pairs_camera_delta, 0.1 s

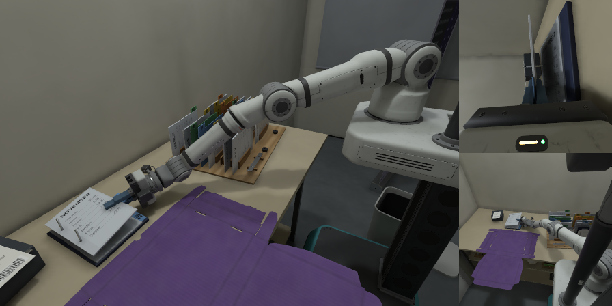R -343 153 695, -79 46 -40, 11 76 64, 3. Base. Camera 535, -3 -86 -51

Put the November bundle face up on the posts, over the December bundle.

position x=+0 y=+8 z=+5 rotation rx=+0.7 ry=+0.1 rz=-0.3 grip=+14 | base forward=+0 left=+0 turn_left=+0.0
